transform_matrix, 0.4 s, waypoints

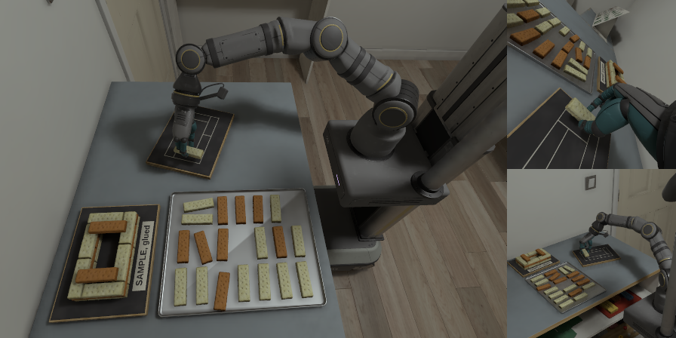R 607 82 60, 0 2 -100, 33 94 2, 10, tips 13 24 104, 13 56 105, 6 38 52. Base. Camera 498 519 631, -8 -55 -83, -100 6 6
matrix: -0.944 0.329 0.001 0.607 0.329 0.944 0.024 0.082 0.007 0.023 -1.000 0.060; gripper: 0.010; thumb: 0.013 0.024 0.104; index: 0.013 0.056 0.105; middle: 0.006 0.038 0.052
base: 0.000 0.000 0.000

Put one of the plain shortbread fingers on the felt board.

matrix: -0.952 0.306 0.007 0.615 0.306 0.952 0.034 0.075 0.003 0.034 -0.999 0.048; gripper: 0.000; thumb: 0.013 0.031 0.102; index: 0.014 0.048 0.103
